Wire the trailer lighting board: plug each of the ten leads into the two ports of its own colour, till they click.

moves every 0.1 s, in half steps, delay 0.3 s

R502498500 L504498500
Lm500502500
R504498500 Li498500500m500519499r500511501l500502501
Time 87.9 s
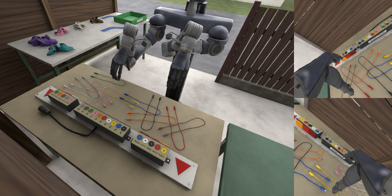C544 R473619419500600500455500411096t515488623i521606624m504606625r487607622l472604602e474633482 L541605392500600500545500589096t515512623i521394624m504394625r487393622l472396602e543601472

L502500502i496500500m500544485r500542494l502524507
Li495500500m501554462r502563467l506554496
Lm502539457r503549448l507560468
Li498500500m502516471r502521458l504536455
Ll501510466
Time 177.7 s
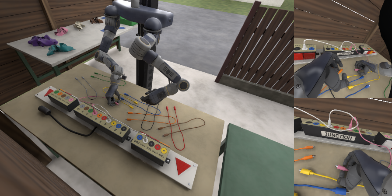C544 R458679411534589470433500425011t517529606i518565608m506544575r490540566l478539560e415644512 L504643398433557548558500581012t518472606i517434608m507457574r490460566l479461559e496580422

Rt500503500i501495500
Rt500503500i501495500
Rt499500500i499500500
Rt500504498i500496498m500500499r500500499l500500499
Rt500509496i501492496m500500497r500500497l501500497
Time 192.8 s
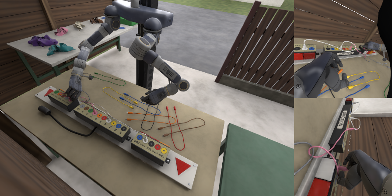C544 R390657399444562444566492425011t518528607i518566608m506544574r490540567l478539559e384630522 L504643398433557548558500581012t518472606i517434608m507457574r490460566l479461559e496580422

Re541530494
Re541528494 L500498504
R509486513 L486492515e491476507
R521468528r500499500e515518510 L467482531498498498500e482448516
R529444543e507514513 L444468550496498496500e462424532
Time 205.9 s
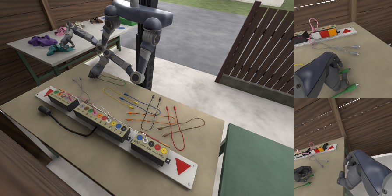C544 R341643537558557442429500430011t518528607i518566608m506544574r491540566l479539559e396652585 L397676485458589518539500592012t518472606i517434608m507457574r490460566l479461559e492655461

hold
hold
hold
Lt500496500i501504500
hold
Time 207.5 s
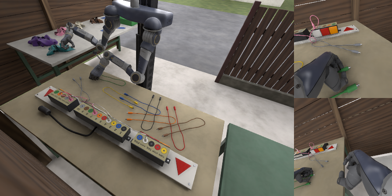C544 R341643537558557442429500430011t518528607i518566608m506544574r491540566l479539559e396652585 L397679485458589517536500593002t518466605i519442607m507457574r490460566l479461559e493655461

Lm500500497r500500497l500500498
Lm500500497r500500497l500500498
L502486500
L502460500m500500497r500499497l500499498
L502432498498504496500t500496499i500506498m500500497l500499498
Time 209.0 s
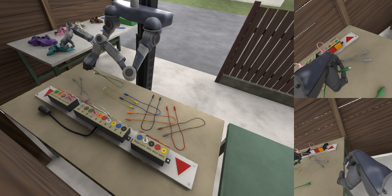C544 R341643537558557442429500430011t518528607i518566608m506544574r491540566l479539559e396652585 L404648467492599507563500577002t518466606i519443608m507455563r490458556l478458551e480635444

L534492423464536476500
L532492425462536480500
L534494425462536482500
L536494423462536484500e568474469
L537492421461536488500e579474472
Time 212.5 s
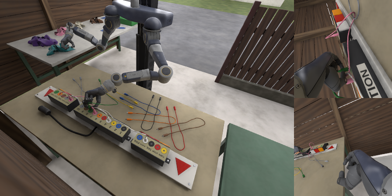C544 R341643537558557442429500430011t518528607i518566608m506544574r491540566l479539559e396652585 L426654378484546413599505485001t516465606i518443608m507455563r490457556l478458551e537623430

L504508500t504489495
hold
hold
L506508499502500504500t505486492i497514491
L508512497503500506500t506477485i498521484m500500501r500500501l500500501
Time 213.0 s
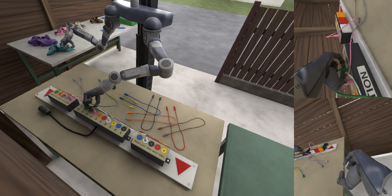C544 R341643537558557442429500430011t518528607i518566608m506544574r491540566l479539559e396652585 L426655378485561422599505485000t515465606i525443609m507455563r490457556l478458551e535610425

L508512497502500504500t507473481i502526479
L504514500i506527477r499500500
L504516500m500500499r500500499l500500499
L504520500i507528476r500500499
L504522500
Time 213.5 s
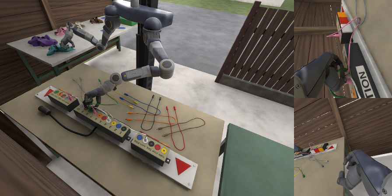C544 R341642537558557442429500430011t518528607i518566608m506544574r491540566l479539559e396652585 L427656378483562423598508485000t514463605i519442609m507455563r490457557l478458552e537612426

L504524502
L504522500
hold
hold
hold
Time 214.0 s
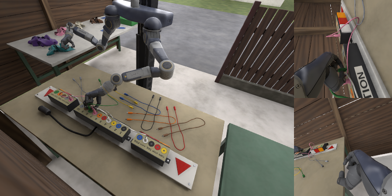C544 R341643537558557441429500430011t518528607i518566608m506544574r491540566l479539559e396652585 L427657378483561423598509485000t513462604i518441610m507455563r490457556l478458551e537614426

L502514498
L502506498
L502502498
L500498498
L500498498
hold
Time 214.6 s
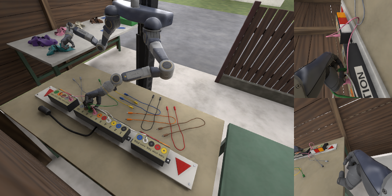C544 R341643537558557442429500430011t518528607i518566608m506544574r491540566l479539559e396652585 L427657378483561423598508485000t513462604i518441610m507455563r490457556l478458551e537613426

hold
hold
L502502500497500508500
L504506500497500512500
L504510502499500508500
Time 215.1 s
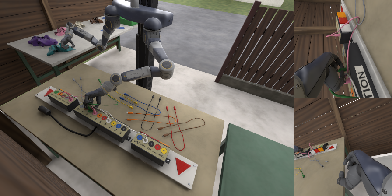C544 R341642537558557442429500430011t518528607i518566608m506544574r491540566l479539559e396652585 L427657378483562423599508485000t514462605i518441610m507455563r490457556l478458551e537612426

L502516502500500504500
L502522502
L502526502
L502528500
L502530500
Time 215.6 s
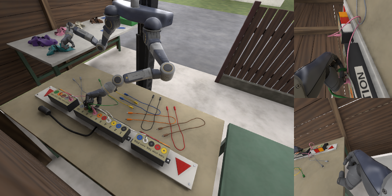C544 R341642537558557442429500430011t518528607i518566608m506544574r491540566l479539559e396652585 L427657378479559422598514485000t513462605i518441610m507455563r490457556l478458551e539619429

hold
hold
hold
L502514500
L502506500
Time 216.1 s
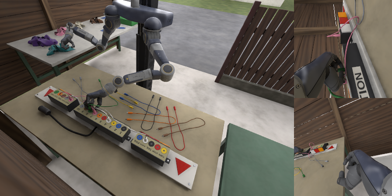C544 R341643537558557441429500430011t518528607i518566608m506544574r491540566l479539559e396652585 L427658378479558422598514484000t512462604i518441610m507455563r490457556l478458551e539621429

L502502500
L502498502
L502498502
hold
hold
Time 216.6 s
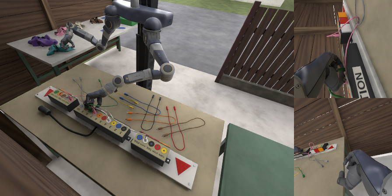C544 R341643537558557442429500430011t518528607i518566608m506544574r491540566l479539559e396652585 L427658378480559422598514485000t513462604i518441610m507455563r490457556l478458551e539620429

L502506502
L504512502
L504518504
L504522502
L504524502
L504522502
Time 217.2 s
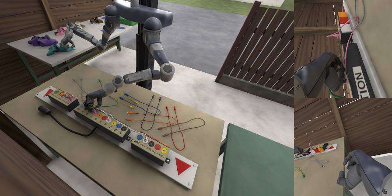C544 R341642537558557442429500430011t518528607i518566608m506544574r491540566l479539559e396652585 L427658378479559422598514485000t513462604i518441610m507455563r490457556l478458551e539620429

L504514502
L502506502
L502502502
L502498502
hold
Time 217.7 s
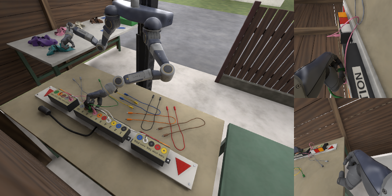C544 R341643537558557441429500430011t518528607i518566608m506544574r491540566l479539559e396652585 L427658378479559422598514484000t512462604i518441610m507455563r490457556l478458551e539621430

R502498502 L502498502
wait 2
Lt508477484i507527478m500500501l500500501
Lt506488493i503516488m500501505r500502503l501501504
Lt505503500i501500496m500502508r500501505l501502506
Lt504510503i499493498m500500506r500502506l501502506
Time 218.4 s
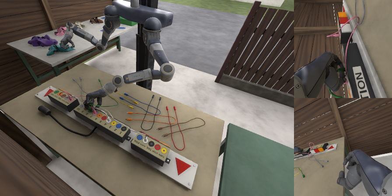C544 R341642537558557442429500430011t518528607i518566608m506544574r491540566l479539559e396652585 L427658378480559422598513485000t513462605i518441610m507455563r490457556l478458551e539619429

Lt504511503m500500506r500501505
Lt503510502i498494500m500500505l501501503
Lt503507501i499498500r500500503l500500502
Lt503506501l500500501
L509494509i500501500r500500502
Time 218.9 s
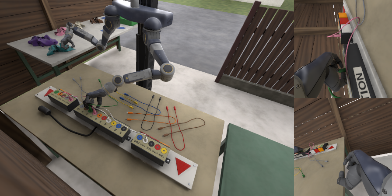C544 R341642537558557442429500430011t518528607i518566608m506544574r491540566l479539559e396652585 L427658379479559422598514484008t516469606i518436607m507456571r490460563l478461558e539619429

L515476528t504504501
L522450543500498500500t503502501e524474499
L525422551502496500500t501499500e527452493
L539420545508488499500t498496500e528452497
L559438527516476498500
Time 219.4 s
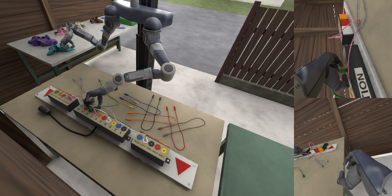C544 R341643537558557442429500430011t518528607i518566608m506544574r491540566l479539559e396652585 L428655381480559422598513485015t518475607i517434607m507457575r490460566l478461559e541619430

L576464506525464497500
L586486489530456499500
L587500479532452501500
L583508475532450503500e519496510
L577512474531450507500e517498510
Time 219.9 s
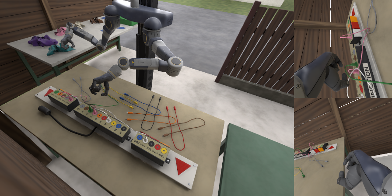C544 R341642537558557442429500430011t518528607i518566608m506544574r491540566l479539559e396652585 L442639390493568427599513503012t518472607i517434607m507457575r490460566l478461559e549608430

L575512476531450511500
L573512478531450513500
L571512478529450515500
L571510478526450519500
L571510478524450523500e523518525
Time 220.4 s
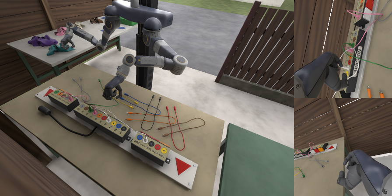C544 R341643537558557442429500430011t518528607i518566608m506544574r491540566l479539559e396652585 L464642385516587454586510550012t518472607i517434607m507457575r490460566l478461559e556609434

L573512478521450524500
L573514480519450524500
L573512480517450528500
L575512480515452530500e522530539
L579514480511452529500e525530545
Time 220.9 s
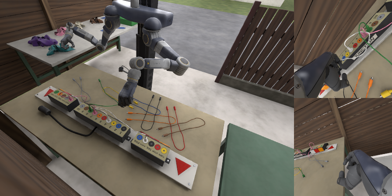C544 R341642537558557442429500430011t518528607i518566608m506544574r491540566l479539559e396652585 L484646380513598485551507586012t518472607i517434607m507457575r490460566l478461559e562614441

L580514483507450531500e521536549
L582516483505450533500e514542552
L585516481501452532500e510544555
L589522481497452530500e506546559
L591532482495452530500e499550560
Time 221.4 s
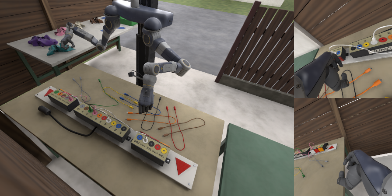C544 R341643537558557442429500430011t518528607i518566608m506544574r491540566l479539559e396652585 L503650375488599498505503600012t518472607i517434607m507457575r490460566l478461559e568624452

L582546485495458526500e492550557
L564556489494468519500e478554550
L541562492495480511500e461560540
L520560498e449560529
L508544501e456544517
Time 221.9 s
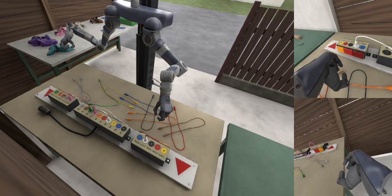C544 R341642537558557442429500430011t518528607i518566608m506544574r491540566l479539559e396652585 L526658369463592485462500592012t518472607i517434607m507457575r490460566l478461559e569637468

L502522502
hold
hold
hold
L500498500
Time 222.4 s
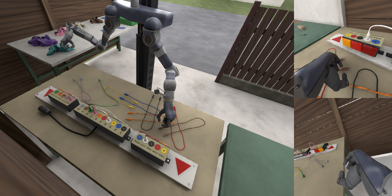C544 R341643537558557442429500430011t518528607i518566608m506544574r491540566l479539559e396652585 L531671368460589479454500589012t518472607i517434607m507457575r490460566l478461559e559649475

L500500498
L503512492500496502500e484510496
L506524485500494502500e470520495
L505532487500494500500e464524496
L503532490e466522500
L502526496e472518503
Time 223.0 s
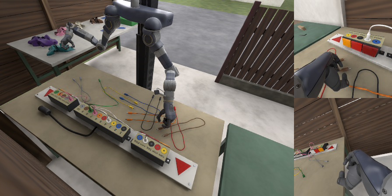C544 R341642537558557442429500430011t518528607i518566608m506544574r491540566l479539559e396652585 L531671367460589479453500588012t518472607i517434607m507457575r490460566l478461559e558650475

L502518500e479514504
L502510502500498500500
hold
Lt499499500
L502506500500500500500l501500500
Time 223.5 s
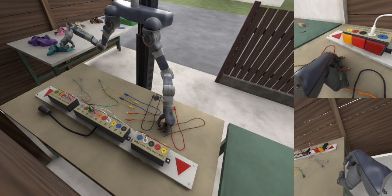C544 R341643537558557442429500430011t518528607i518566608m506544574r491540566l479539559e396652585 L532679365460589478450500587012t518472607i517434607m507457575r490460566l478461559e550655474

Lt499499499i500502499m500500499
Lt500495498i501506498m500500497r500500497l500500498
Lt500491497i501509497
Lt501489496i502510496m500500497r500500497l500500497
L500502502t500491497i501508497m500500497r500500497
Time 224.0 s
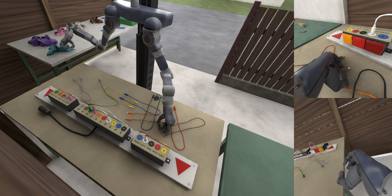C544 R341643537558557442429500430011t518528607i518566608m506544574r491540566l479539559e396652585 L532679365461589477450500587010t518471606i518436607m507457574r490460566l479461559e549655474

Lm500500497r500500497l501499498
Lt500492497i501508498m500500497r500500497l501499498
Lt500492497m500500497r500500497l501499498
Lt501491496i502509496m500500497l500500498
L500498502t501490496i502510496m500500497r500499497l500500498
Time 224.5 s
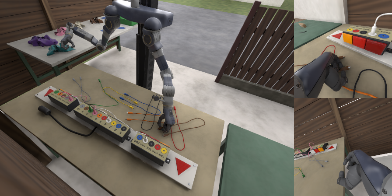C544 R341643537558557442429500430011t518528607i518566608m506544574r491540566l479539559e396652585 L532679365461589478450500587000t518464604i519442606m507457569r490460561l479460555e549655474

L500474502e493502493
L500444500500502500500m500499498l500499498e498494482
L500418500503510494500t500493497i501507497r499499499
L500404500507520487500t500496498i500504498m500499499
L490394499508532479500m500499499r500499499l500499499
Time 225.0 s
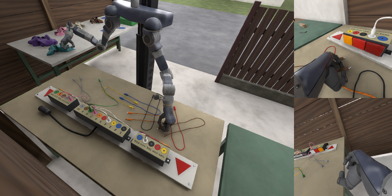C544 R341643537558557442429500430011t518528607i518566608m506544574r491540566l479539559e396652585 L532676365461589478450500587000t518464606i519442607m507457564r490459557l479460552e549655474

L480392502509542475500t500495497i500505497r500498499e550422431
L459406512509546471500t500496498i501505498e539422436
L440426520507548469500t500494497i501506497
L423450524504548466500t500495498i501504498
L415474527500548466500t500494497i501505497
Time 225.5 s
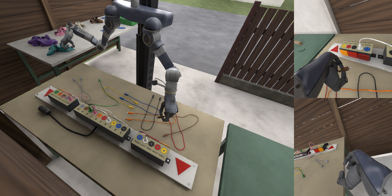C544 R341642537558557442429500430011t518528607i518566608m506544574r491540566l479539559e396652585 L529649365473596493475500597001t518465606i518442607m507455563r490457556l478458551e558642460

L414490529497548468500t500496498i501504498e490472465
L416496529495548469500e489476469
L418500531491548469500e485480472
L418502531487548468500t500495498e483484474
L420502532485548470500e481486476
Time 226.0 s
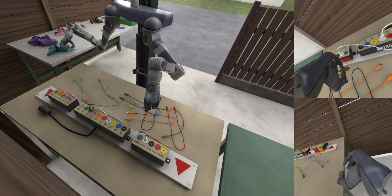C544 R341643537558557442429500430011t518528607i518566608m506544574r491540566l479539559e396652585 L508640372504600499520500598001t518465606i519442607m507455563r490457556l478458551e559629447

L422500532483548472500e481488476
L424500532479548474500e482488480
L424502534479550476500e482490482
L424502534476550479500e482492484
L424504534474548481500i501505498e482494484
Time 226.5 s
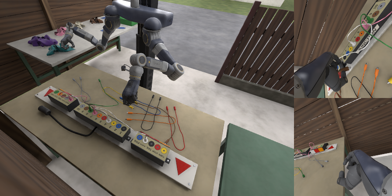C544 R341643537558557442429500430011t518528607i518566608m506544574r491540566l479539559e396652585 L487641380528593478562500579001t518465606i519442607m507455563r490457556l478458551e555625440

L422502534472548483500e481496486
L420502536469548487500t500495497e481498488
L420504536469548489500
L418506535469548491500
L410504529468548495500t501493497i501506497
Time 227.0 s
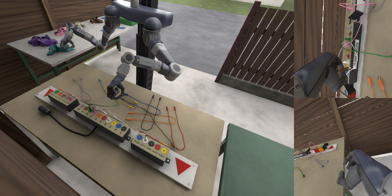C544 R341642537558557442429500430011t518528607i518566608m506544574r491540566l479539559e396652585 L465641387527578443590500543001t518465606i519442608m507455563r490457556l478458551e550622436

L405504520468546499500t501492496i501507496
L405504500472542501500t501491496i501508496e467496484
L410506480476536501500t501490495i501509495e462490480
L420512459484524502500t501489494i501510494e454492479
L431524448492512503500e449502484
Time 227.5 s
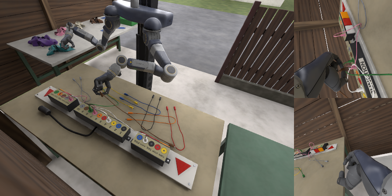C544 R341643537558557442429500430011t518528607i518566608m506544574r491540566l479539559e396652585 L439641393500555416600500500001t518465606i519442607m507455563r490457556l478458551e543623433

L455532455t501489494i502511494e458508493
L477538471
L494526485
Lt500492496i501508496
Lt500495498i501505498
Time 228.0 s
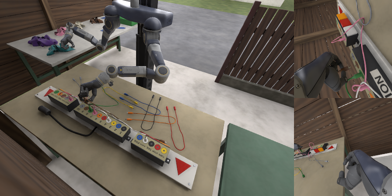C544 R341643537558557442429500430011t518528607i518566608m506544574r491540566l479539559e396652585 L420647383487546412599500485001t518464606i518442607m507455563r490457556l478458551e531623428

L502498498500500500500
hold
hold
L502502500494500503500
L502506500487500507500
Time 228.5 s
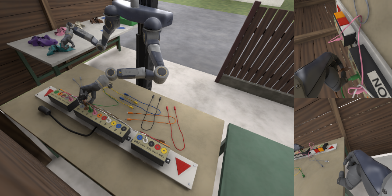C544 R341643537558557442429500430011t518528607i518566608m506544574r491540566l479539559e396652585 L420650381487546412599500485001t518465606i518442608m507455563r490457556l478458551e530624429

L502508500485500508500
L502506500485500508500
L502506500
L502506502
L502506502
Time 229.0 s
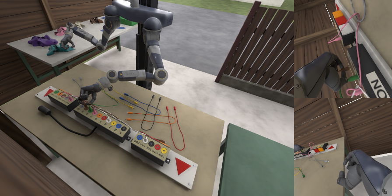C544 R341643537558557442429500430011t518528607i518566608m506544574r491540566l479539559e396652585 L419651381485537408599503485001t518465606i518442608m507455563r490457556l478458551e530631432

L502506502
L502508500
L502508500502500500500
L504508502510500499500
L504508500521502496500t500494497i501506497
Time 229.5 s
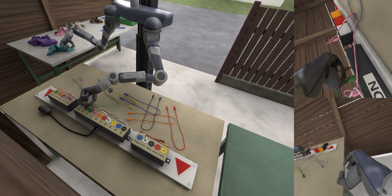C544 R341643537558557442429500430011t518528607i518566608m506544574r491540566l479539559e396652585 L419653381484535408599504485001t518465606i518442608m507455563r490457556l478458551e530635436

L502506500527502495500t501493496i502508496
L502504498529500495500t502492496i502509495
L502504500529500495500t502490495i502510494
L504504500526500497500t502489495i502511494
L504504502518500498500t502489494i502511493
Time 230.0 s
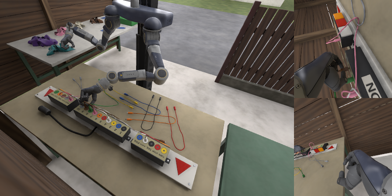C544 R341643537558557442429500430011t518528607i518566608m506544574r491540566l479539559e396652585 L419654382484549414599504484001t517464606i519442608m507455563r490457556l478458551e530629431

hold
Li500512493
hold
hold
hold
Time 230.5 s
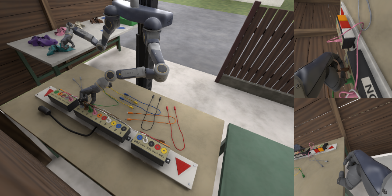C544 R341643537558557442429500430011t518528607i518566608m506544574r491540566l479539559e396652585 L419655382485562423599505485001t516464606i521442608m507455563r490457556l478458551e530619426

hold
hold
hold
hold
hold
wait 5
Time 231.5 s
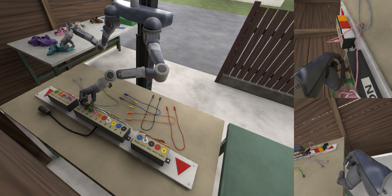C544 R341643537558557442429500430011t518528607i518566608m506544574r491540566l479539559e396652585 L419655382485562423599505485001t516464606i523442609m507455563r490457556l478458551e530619426

hold
hold
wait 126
L508504499501500506500t503486492i498514491l500500501
L510506499503500512500t505477485i500521484m500500501r500501501l500501501
L508506499t506473481i503526479
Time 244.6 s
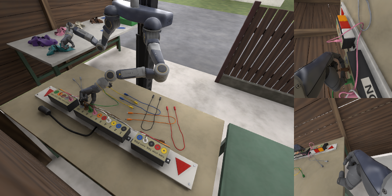C544 R341643537558557442429500430011t518528607i518566608m506544574r491540566l479539559e396652585 L419655382485562423599505485001t516464606i523442609m507455563r490457556l478458551e530619426

L504508500t506473480i506526478
L502512502r500499499l501500500
L502516502500500500500m500500499
L504520502i507527477
L504522500
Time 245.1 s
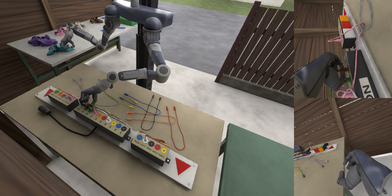C544 R341642537558557442429500430011t518528607i518566608m506544574r491540566l479539559e396652585 L420656382481561423598511485000t515463606i518441609m507455563r490458557l478459551e532622428

L504518502
hold
hold
L504506504
L504502504500500496500
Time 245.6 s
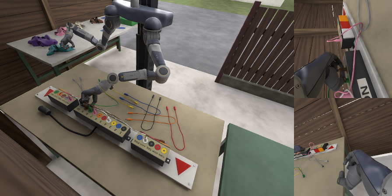C544 R341643537558557442429500430011t518528607i518566608m506544574r491540566l479539559e396652585 L420657382481561423598511485000t514462605i518441609m507455563r490457556l478459551e532624429

L504506504
L503510506
L503514506
L505518507
hold
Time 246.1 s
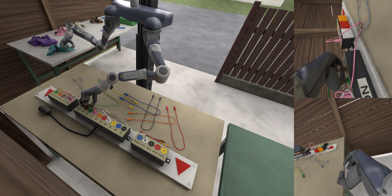C544 R341643537558557442429500430011t518528607i518566608m506544574r491540566l479539559e396652585 L420657382482561423598510485000t514462605i518441609m507455563r490457556l478459551e532623428

L503518506
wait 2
L504512504
L502504504e499490494
L502500504
L502498502
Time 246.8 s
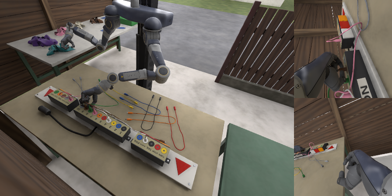C544 R341643537558557442429500430011t518528607i518566608m506544574r491540566l479539559e396652585 L420657382481560423598510484000t514462605i518440609m507455563r490457556l478459551e532624429

L502496502
hold
Lt507476483i507527480l500499499
Li506526480
Lt506478484i506525481
